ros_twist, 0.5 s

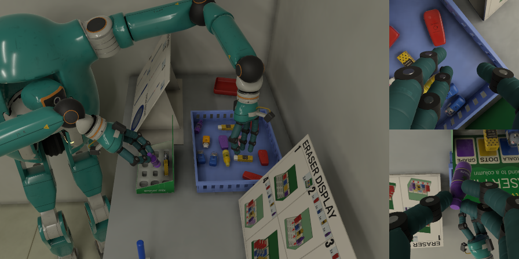R 414 229 162, 23 69 -68, -94 33 1, 8, tips 0 -10 144, 12 16 147, -12 13 146. L 467 511 136, 20 -8 -98, 36 -92 14, 29, tips 0 33 144, 12 -17 156, -12 -8 156. Base. Camera 1104 35 862, -68 34 -65, 43 90 2

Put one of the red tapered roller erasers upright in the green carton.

right_twist: {linear: {x: -0.037, y: 0.045, z: -0.115}, angular: {x: -0.07, y: -0.75, z: 0.58}}
right_gripper: {position: 0.000}
right_thumb: {thumb_x: 0.000, thumb_y: 0.000, thumb_z: 0.000}
right_index: {index_x: 0.000, index_y: 0.000, index_z: 0.000}
right_middle: {middle_x: 0.000, middle_y: 0.000, middle_z: 0.000}
left_twist: {linear: {x: -0.026, y: 0.181, z: -0.074}, angular: {x: 0.54, y: 0.24, z: -1.31}}
left_gripper: {position: 0.029}
left_thumb: {thumb_x: 0.000, thumb_y: 0.000, thumb_z: 0.000}
left_index: {index_x: 0.000, index_y: 0.000, index_z: 0.000}
left_middle: {middle_x: 0.000, middle_y: 0.000, middle_z: 0.000}
cmd_vel: {linear: {x: 0.000, y: 0.000}, angular: {z: 0.000}}
